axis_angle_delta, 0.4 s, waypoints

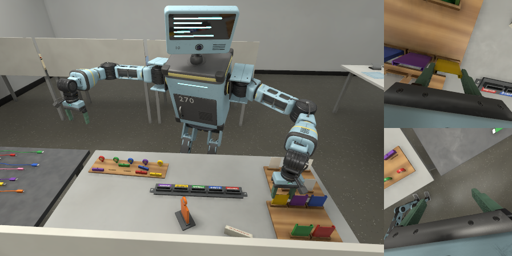R 407 -603 197, 0 0 -100, 1 -100 0, 110. L 464 527 82, 0 0 -100, 30 -96 0, 61. Base. Camera 1147 351 816, -79 -28 -55, -34 94 1

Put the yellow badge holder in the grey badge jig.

right position: 0.0 0.0 0.0
left position: 0.0 0.0 1.6; rotation: -0.64 -0.76 0.13 0.2; gripper: 5.7
base: 0.0 0.0 0.0
